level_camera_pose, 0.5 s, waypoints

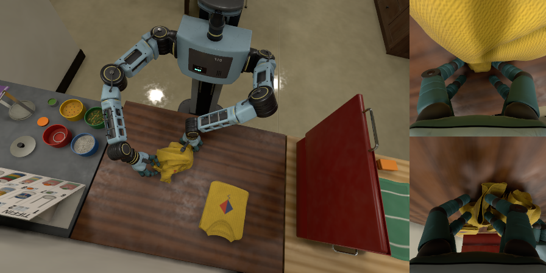R -152 955 216, 49 87 -10, 19 1 98, 24, tips 19 -20 131, 19 20 131, -19 20 131, -19 -20 131. L 27 986 355, 0 100 0, -86 1 52, 44, tips 19 30 131, 19 -30 131, -19 -30 131, -19 30 131. Base. Camera 1783, 9 92 38, 99 -10 0
R462739304549587490519501598024t500500500i500500500m500500500r500500500 L507747339500600500414501552044t500500500i500500500m500500500r500500500 B500500500

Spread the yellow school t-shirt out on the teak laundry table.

L507747339500600500414501552045
